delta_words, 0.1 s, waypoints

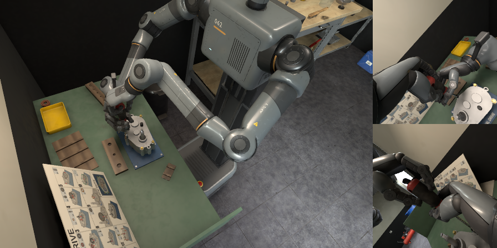R -152 722 496, 84 1 -55, -55 0 -84, 4, tips 17 36 124, 24 57 125, 6 57 125, -14 57 121. L -174 669 511, 1 100 1, 98 -1 20, 27, tips 17 -24 123, 25 -67 125, 6 -67 124, -13 -40 66. Base. Camera 1807, 8 82 57, 99 -10 0

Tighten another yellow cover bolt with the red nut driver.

R right 0 close 1t500500500i500500500m500500500r500500500 L near 1 cw 34 close 21t500491498i500505499m500502499r500500496 B500500500
